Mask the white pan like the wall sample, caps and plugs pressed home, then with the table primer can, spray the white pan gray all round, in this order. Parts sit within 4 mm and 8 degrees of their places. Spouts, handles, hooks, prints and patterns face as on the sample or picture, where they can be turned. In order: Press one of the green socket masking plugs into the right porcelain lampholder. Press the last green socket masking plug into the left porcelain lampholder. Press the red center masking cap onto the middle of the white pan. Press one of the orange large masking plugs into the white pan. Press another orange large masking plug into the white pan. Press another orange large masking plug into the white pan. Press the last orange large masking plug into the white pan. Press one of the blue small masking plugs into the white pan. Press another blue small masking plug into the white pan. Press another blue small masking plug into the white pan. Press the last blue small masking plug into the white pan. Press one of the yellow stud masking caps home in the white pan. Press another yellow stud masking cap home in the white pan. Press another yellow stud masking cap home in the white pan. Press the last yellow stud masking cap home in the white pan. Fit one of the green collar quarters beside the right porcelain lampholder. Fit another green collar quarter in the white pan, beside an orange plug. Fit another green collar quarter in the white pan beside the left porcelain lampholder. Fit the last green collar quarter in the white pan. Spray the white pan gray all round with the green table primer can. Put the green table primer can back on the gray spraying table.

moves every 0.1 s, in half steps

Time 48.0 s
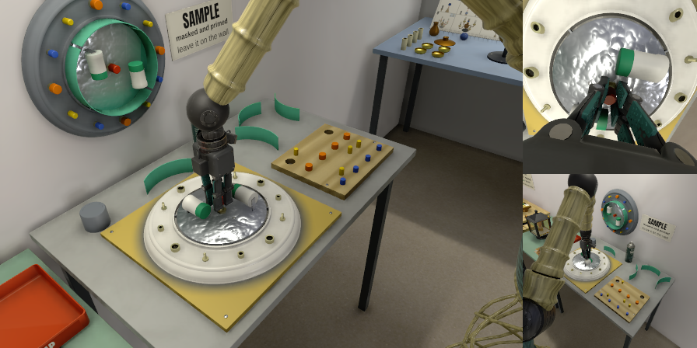C536 R472651436500600500569500428015e549500447

R501468498
hold
R498502500
hold
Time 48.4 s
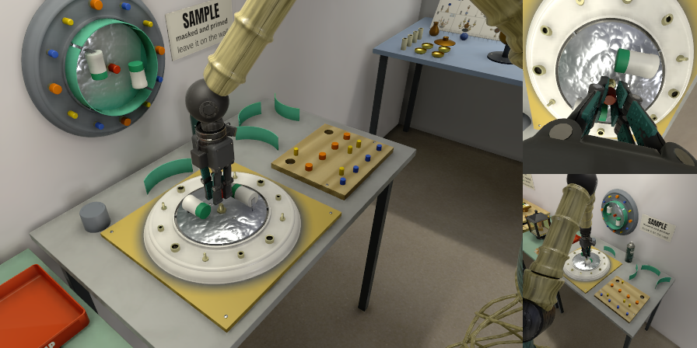C536 R472647436500600500569500428015e550498448

R502498500
hold
R502498500
hold
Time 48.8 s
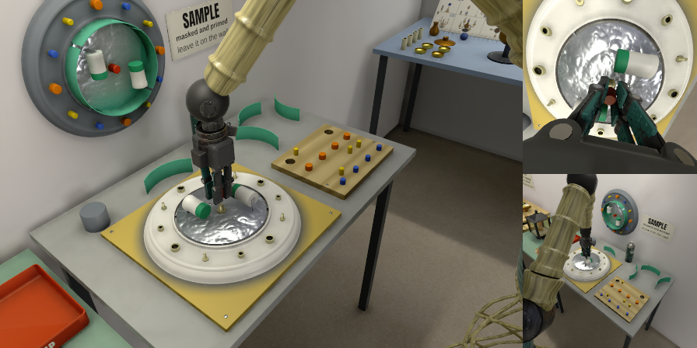C536 R472647436500600500569500428015e551498448

R501498498
hold
hold
hold
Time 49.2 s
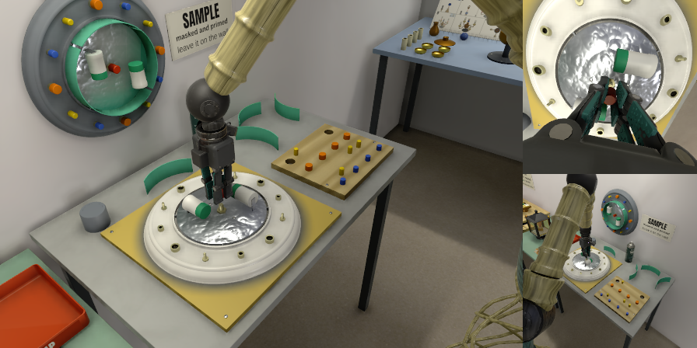C536 R472646436500600500569500428015e551498447

R502504500
R502508500
R502510500
R500510500
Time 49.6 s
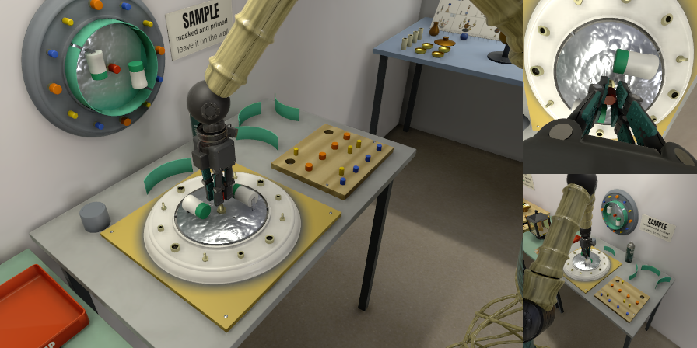C536 R473648436500600500569500428015e550499447

R500512500
R500512500
R502512500
R502510500
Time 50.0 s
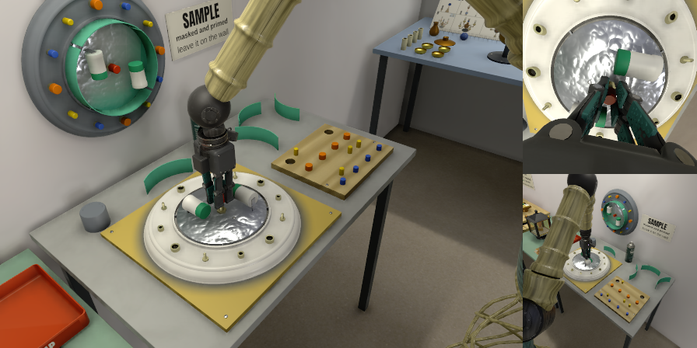C536 R473650436500600500569500428015e549500447

R502510500
R500512500
R500512498
R500500500
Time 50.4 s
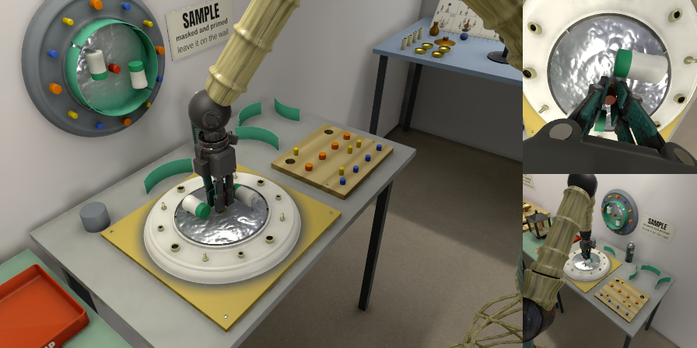C536 R473653436500600500569500428015e548501447

hold
hold
hold
R500500498
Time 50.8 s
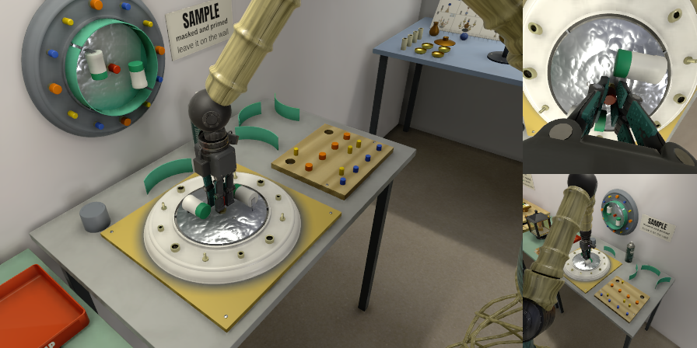C536 R473652436500600500569500428015e548501447

hold
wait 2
R500502498
R500506498
R500506500
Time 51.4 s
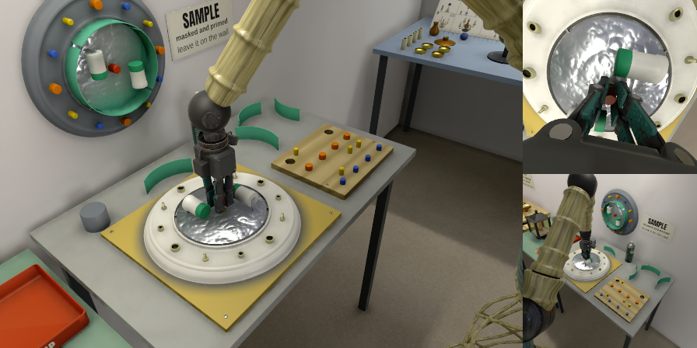C536 R472653436500600500569500428015e547502447

R502506500
R502504500
R501504498
R500506498
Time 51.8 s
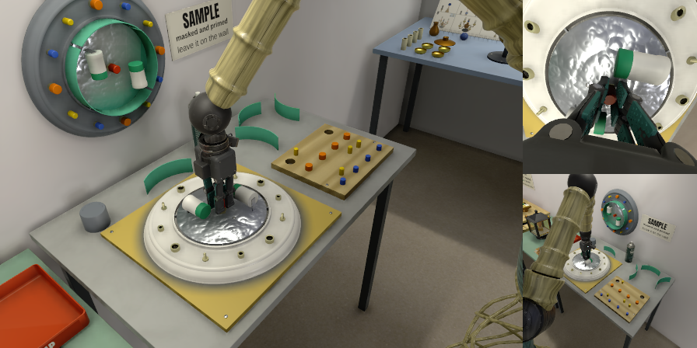C536 R473654436499600500569500428015e547502447

R500508498
hold
hold
R502502500
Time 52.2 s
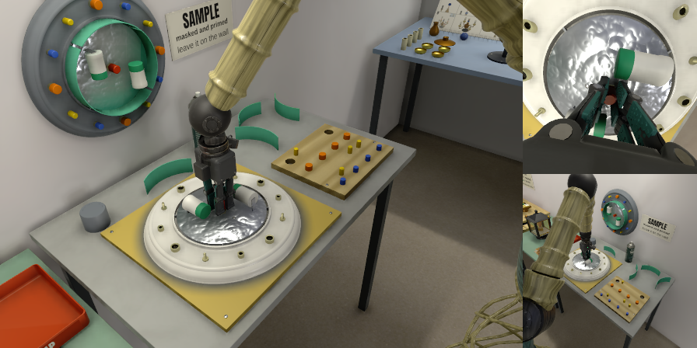C536 R472655436500600500569500428015e546503447

R502504500
R501506498
hold
R501504498
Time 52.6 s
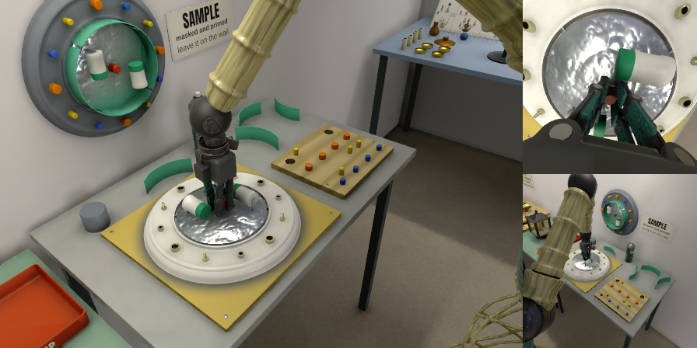C536 R473656436499600500569500428015e546503447

hold
R501504498
hold
R501506498
hold
R500506500
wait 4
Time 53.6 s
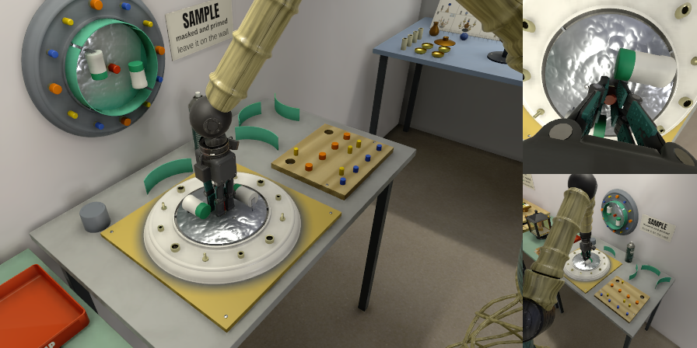C536 R473656436499600500569500428015e546503447

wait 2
R498506500
R500506502
hold
R502506500
hold
R504506499
R503506497
R501506498
R501506496
